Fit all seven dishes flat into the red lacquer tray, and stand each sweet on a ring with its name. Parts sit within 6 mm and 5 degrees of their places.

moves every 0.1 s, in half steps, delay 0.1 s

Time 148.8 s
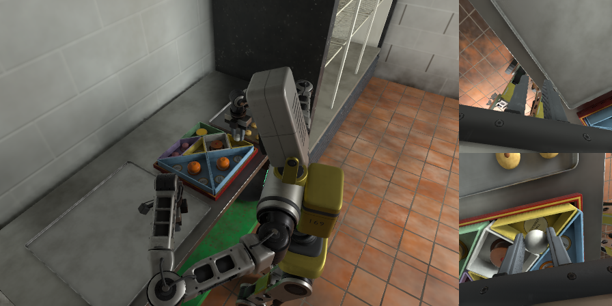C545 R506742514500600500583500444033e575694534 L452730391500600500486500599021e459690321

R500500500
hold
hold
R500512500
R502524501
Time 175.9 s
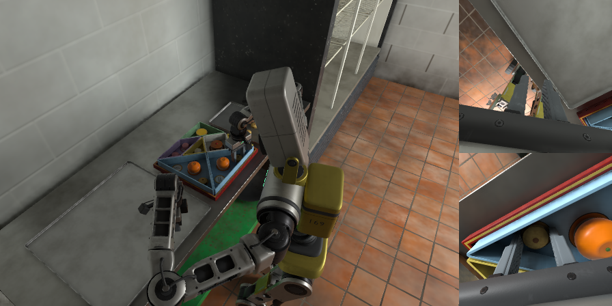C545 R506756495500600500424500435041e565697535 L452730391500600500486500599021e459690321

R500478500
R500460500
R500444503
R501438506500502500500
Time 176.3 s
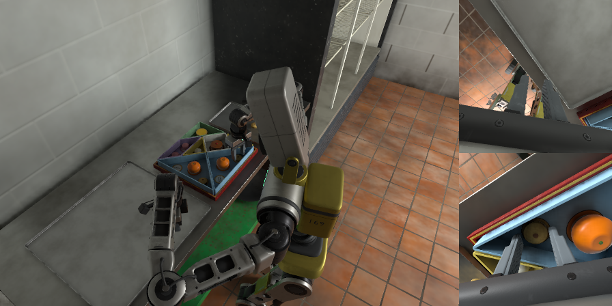C545 R506750495500600500424500435041e566696535 L452730391500600500486500599021e459690321

R506446519500506500507
R511466540500512500500
R518486564498520499500
R526502585498528499500
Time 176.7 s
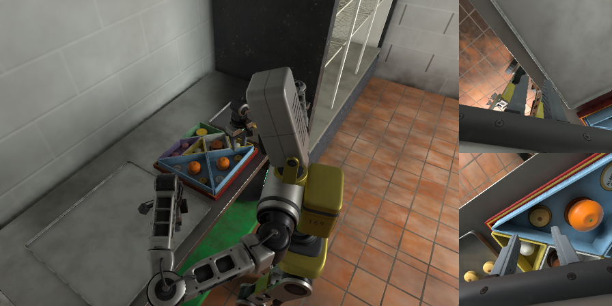C545 R507741499500600500421500438048e569695535 L452730391500600500486500599021e459690321

R528512599500532500500
R530522602502534501500e563500481
R530530602500534500500e549502483
R529532601500534500500e538502485
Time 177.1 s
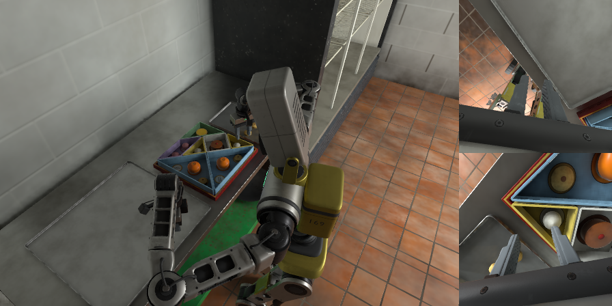C545 R514744522500600500408500460048e586694530 L452730391500600500486500599021e459690321

R525532589503528500500e527500490
R520532568503522500500
R513526544500516500500
R507522522
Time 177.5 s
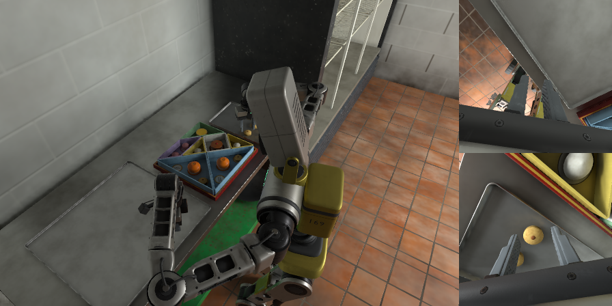C545 R519750539500600500402500479048e590694528 L452730391500600500486500599021e459690321

R501514508
R500508503503500500500
R500504500
hold
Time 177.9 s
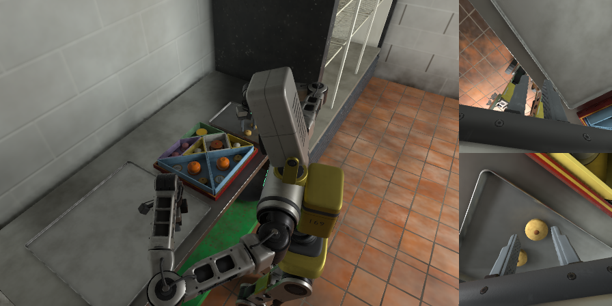C545 R519753541500600500402500481048e590694528 L452730391500600500486500599021e459690321

hold
R498508499
R497516500
R497520500
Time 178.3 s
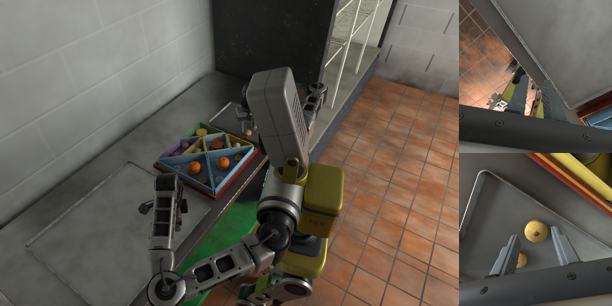C545 R519755541500600500402500481048e590694529 L452730391500600500486500599021e459690321

R498520499500500500497
R500516500500500500496
R500510500
R500506500500500500497
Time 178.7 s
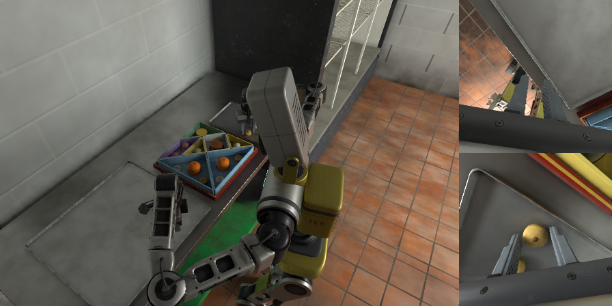C545 R519758541500600500402500481044e589694529 L452730391500600500486500599021e459690321

hold
R500500500500500500497
hold
R500500500500500500497
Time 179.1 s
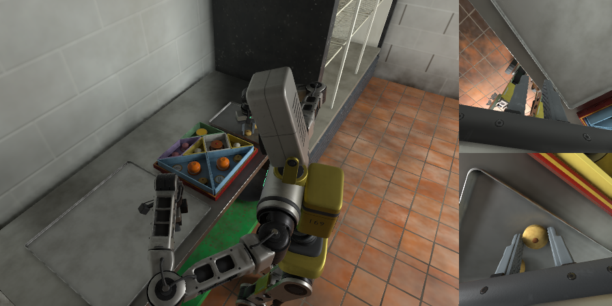C545 R519759541500600500402500481038e589694529 L452730391500600500486500599021e459690321

hold
R500498500
R500494500
R500486500
R500464500
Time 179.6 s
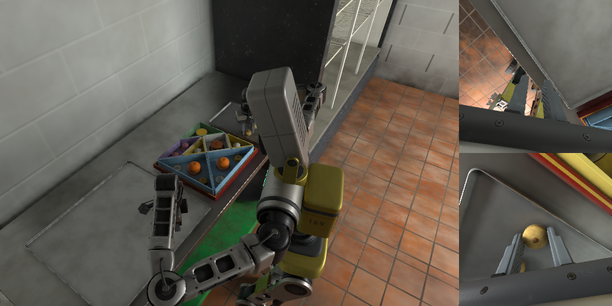C545 R519758541500600500402500481036e589694529 L452730391500600500486500599021e459690321

R498444499
R490434493
R479436485500502500500
R458452470500504500500
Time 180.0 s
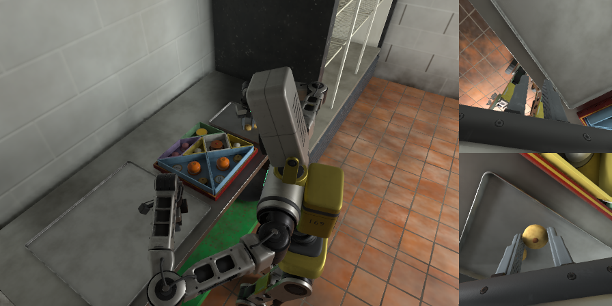C545 R518748540500600500402500481036e589694529 L452730391500600500486500599021e459690321

R438472456500506500500
R422488444500508500500
R412496437500508500500
R410500433500508500500
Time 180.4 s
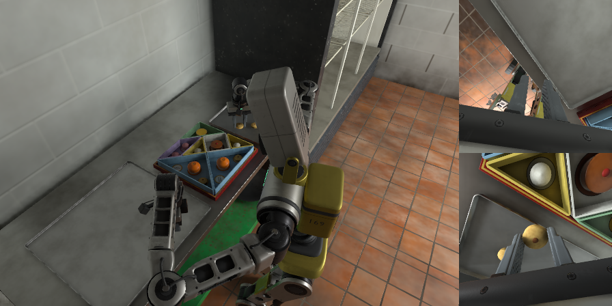C545 R506740531500600501401500485036e578694533 L452730391500600500486500599021e459690321

R410500433500508500500
R409500435499508502500e396498505 Le501500498
R409500435499508502500
R409500435499510502500
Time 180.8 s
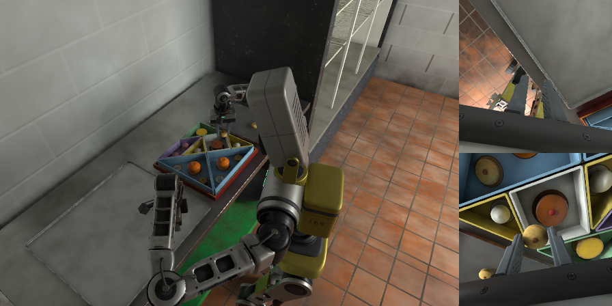C545 R487741517500600500400500491036e556695536 L452730391500600500486500599021e459690321

R410500433500510500500
R410500433500508500500
R409500435499508502500
R410500436499508502500
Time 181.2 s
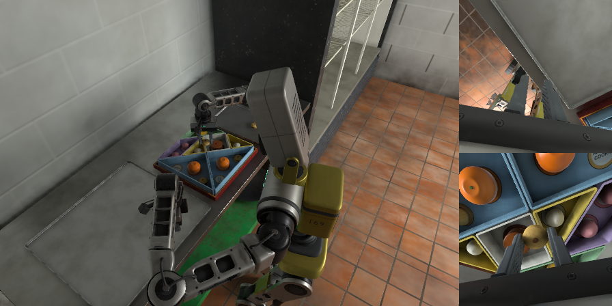C545 R467740503501600500400501498036e533695532 L452730391500600500486500599021e459690321

R410500436502508501500
R414500439502508501500
R420502443499506502500
R438508456499506502500
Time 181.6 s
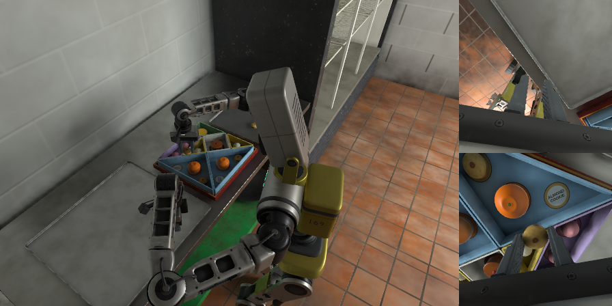C545 R446741488501600500400501505036e508695518 L452730391500600500486500599021e459690321

R458516470
R477528484
R491534496
R497536500
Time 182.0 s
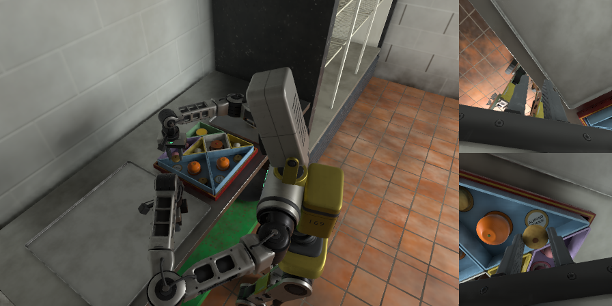C545 R438745482501600500400501507036e503697512 L452730391500600500486500599021e459690321

R502538501
R500536500
R500532500
R500526500
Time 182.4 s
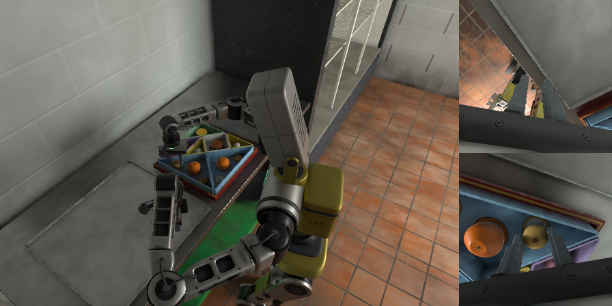C545 R438752482500600500400500507036e503700513 L452730391500600500486500599021e459690321

R500520500
R502514501
R500508500
hold
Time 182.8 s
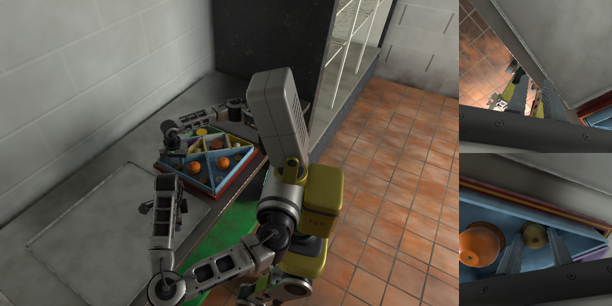C545 R438756482500600500400500506036e504702513 L452730391500600500486500599021e459690321

hold
R500500500500500500504
hold
hold
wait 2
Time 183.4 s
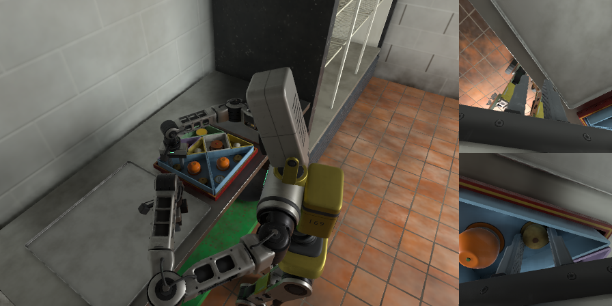C545 R438757482500600500400500507038e504702513 L452730391500600500486500599021e459690321

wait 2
R500496500
R500486500
R500466500
R500450500e497468500
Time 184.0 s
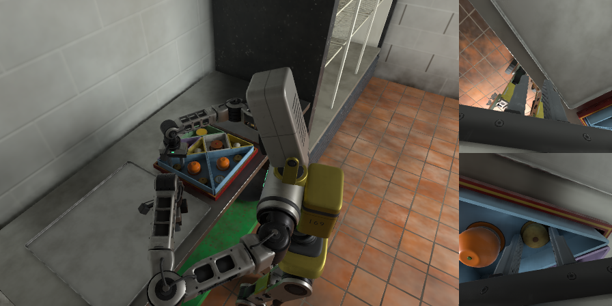C545 R438754482500600500400500507040e504700513 L452730391500600500486500599021e459690321

R503440502e500464503
R508438506500500500507
R522454518500496500500
R538474532500492500500
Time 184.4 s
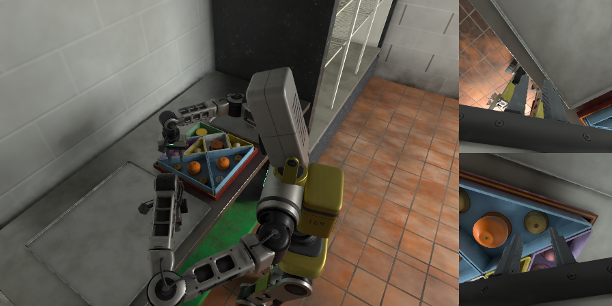C545 R439743483500600500400500507046e504695513 L452730391500600500486500599021e459690321

R560488550500488500500
R575496561500484500500
R584500565500482500500
R586502566500482497500
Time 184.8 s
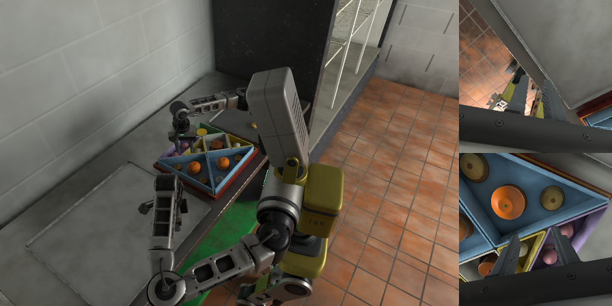C545 R451740492499600500400499498047e516694523 L452730391500600500486500599021e459690321

R585500568500484497500
R585500568500484500500
R585500568500482500500
R585500568501482498500
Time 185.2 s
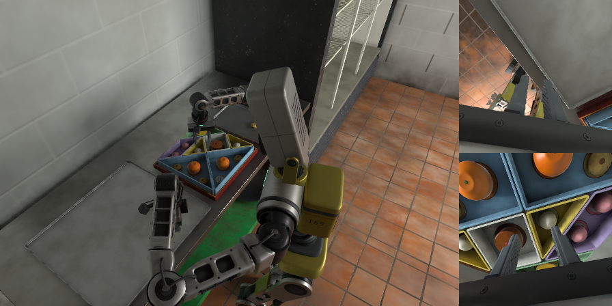C545 R471740508499600500401499484047e541695534 L452730391500600500486500599021e459690321

R585500568500482497500
R585502568498482499500
R585506568500484500500
R585510568501484498500
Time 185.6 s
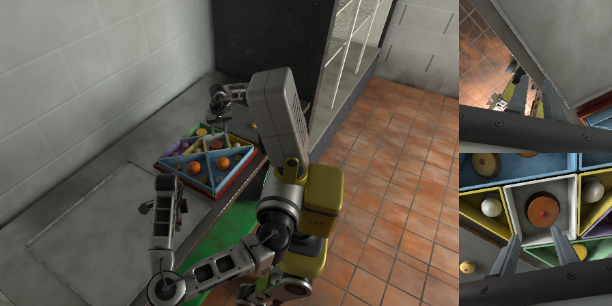C545 R487740521500600500404500472047e557695536 L452730391500600500486500599021e459690321

R585518568501482498500
R583526569500482500500
R585530570500482500500
R585532568501482498500
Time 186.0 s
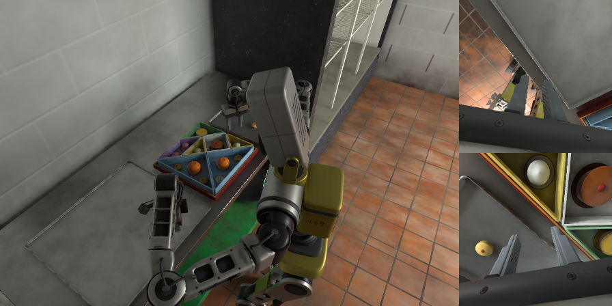C545 R505744536500600500408500460047e577694533 L452730391500600500486500599021e459690321

R581532565501484498500e565496475
R576530562500484500500e556500476
R563524550500488500500
R544518534500490500500
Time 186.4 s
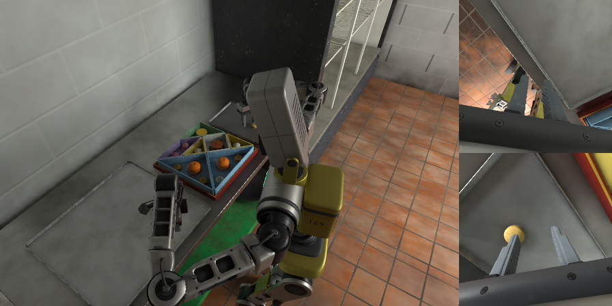C545 R522750550500600500414500449047e591694528 L452730391500600500486500599021e459690321

R525512520
R510506510
hold
hold
